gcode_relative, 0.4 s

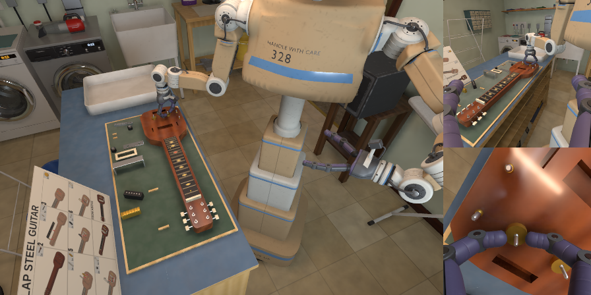R 84 -597 57, 0 0 -100, 99 -16 0, 19, tips 0 -19 129, 0 16 130. L 381 129 372, -25 -97 -7, -97 25 0, 126, tips 0 75 146, 0 -74 147. Base. Camera 950 72 888, -64 -27 -71, -38 92 -1

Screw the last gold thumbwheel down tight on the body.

T1 G91 G1 X-0.4 Y-0.4 Z-0.3 A-0.1 B0.0 C9.0 S26.8
T1 M100 (thumb) 0.0 -5.3 0.6
T1 M100 (index) 0.0 10.1 1.9
T2 G91 G1 X-0.4 Y-0.5 Z0.2
